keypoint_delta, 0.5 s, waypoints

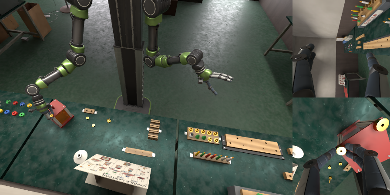R -671 990 532, -1 100 1, -45 -1 89, 21, tips 0 -20 145, 12 18 147, -12 18 147. L 461 665 562, 77 14 -62, -11 99 9, 126, tips 0 75 145, 12 -74 147, -12 -74 147. Base. Camera 1176, 2 81 58, 100 -3 0

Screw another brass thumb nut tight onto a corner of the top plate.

R500498502531500541471501455t500497500i500504500m500504500 L500500500 B500500500
